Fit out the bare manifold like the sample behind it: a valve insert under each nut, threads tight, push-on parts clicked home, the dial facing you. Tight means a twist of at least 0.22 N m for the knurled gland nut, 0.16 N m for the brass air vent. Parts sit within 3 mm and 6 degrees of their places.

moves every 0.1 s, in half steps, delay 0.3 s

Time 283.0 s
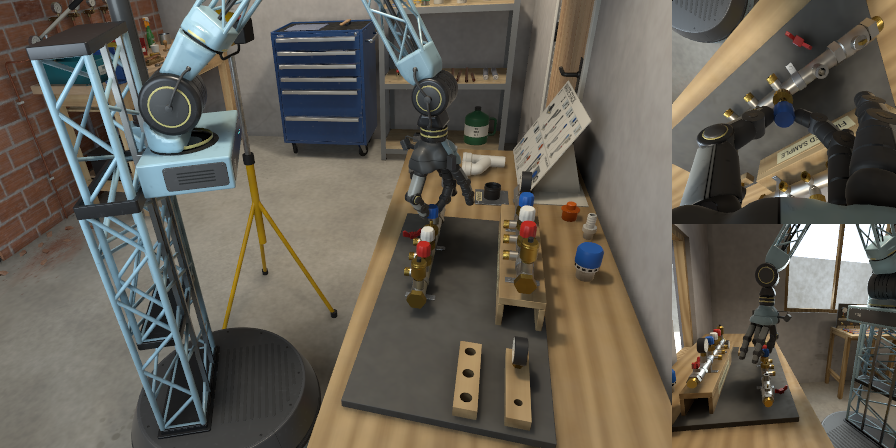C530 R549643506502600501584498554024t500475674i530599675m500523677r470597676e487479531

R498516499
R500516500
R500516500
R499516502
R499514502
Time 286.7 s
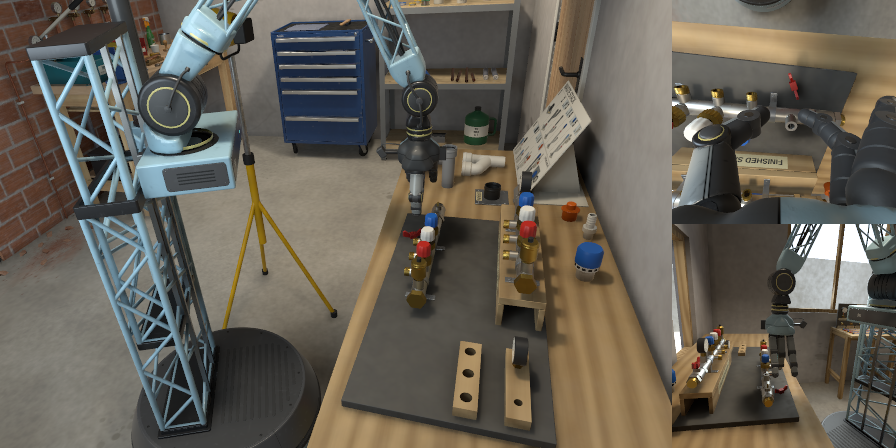C530 R542651526500600501518499598038t500469676i530621661m500530678r470623658e486478531

R498530503501484498500
R498516499500492500500
R500508500500496500500
R500504500
hold
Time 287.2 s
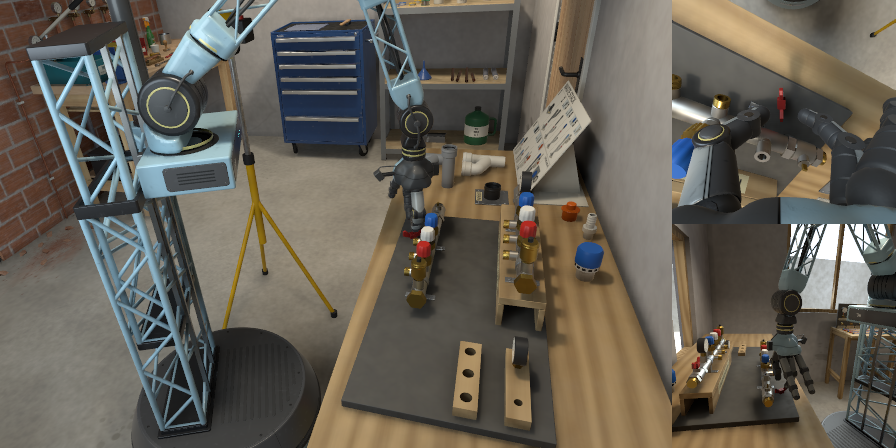C530 R541664531500600500490500600038t500468676i530624657m500530678r470625657e496488531

hold
hold
R500508500500496500500t500503500m500497500
R501518498500492500500t500505500m500496500
R501530496500492500500m500496500
R501532496500494500500t500501500m500499500
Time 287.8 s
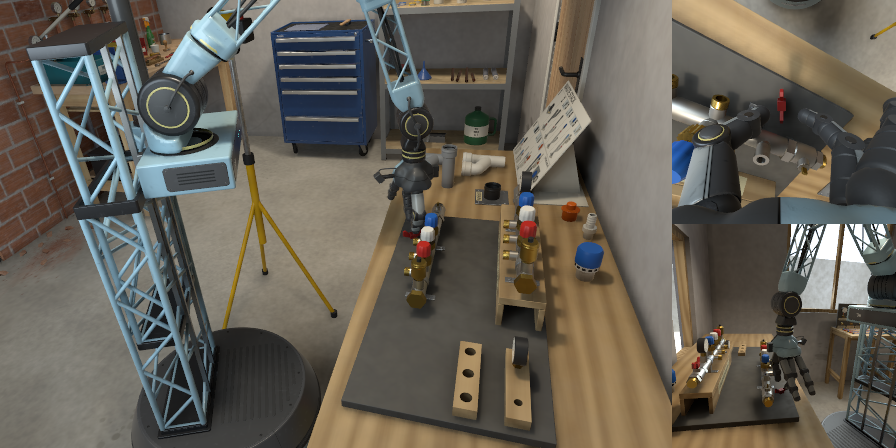C530 R541665531500600500488500599038t500468676i530624657m500530678r470625657e497489531

R501528498t500507498i500497503m500488497r500498501
R500520500t500501500i500501500m500499500r500500499
R500514500t500503499i500501500m500497499r500501499
R500508500t500499501m500503502
hold
